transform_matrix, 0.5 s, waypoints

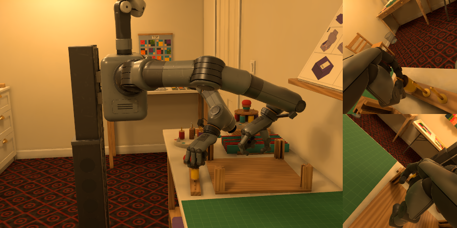R 491 -303 139, -1 0 -100, -100 -8 1, 29, tips 17 15 108, 27 78 109, 6 44 75, -13 40 66. L 294 -236 72, -8 -6 -99, 76 64 -10, 0, tips 17 -36 107, 24 -52 108, 6 -44 66, -13 -41 58. Base. Camera 72 -1464 560, 11 97 -22, 99 -12 -2
right matrix: 0.079 -0.997 -0.005 0.491 -0.997 -0.079 -0.004 -0.303 0.003 0.006 -1.000 0.139; gripper: 0.029; thumb: 0.017 0.015 0.108; index: 0.027 0.078 0.109; middle: 0.006 0.044 0.075; ring: -0.013 0.040 0.066
left matrix: -0.642 0.763 -0.080 0.294 0.767 0.639 -0.061 -0.236 0.005 -0.101 -0.995 0.072; gripper: 0.000; thumb: 0.017 -0.036 0.107; index: 0.024 -0.052 0.108; middle: 0.006 -0.044 0.066; ring: -0.013 -0.041 0.058
base: 0.000 0.000 0.000

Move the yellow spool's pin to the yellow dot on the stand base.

right matrix: 0.079 -0.997 -0.005 0.491 -0.997 -0.079 -0.004 -0.303 0.003 0.005 -1.000 0.139; gripper: 0.030; thumb: 0.017 0.014 0.108
left matrix: -0.619 0.782 -0.081 0.298 0.786 0.616 -0.060 -0.210 0.003 -0.101 -0.995 0.166; thumb: 0.018 -0.040 0.104; index: 0.024 -0.048 0.105; middle: 0.006 -0.045 0.064; ring: -0.013 -0.042 0.057
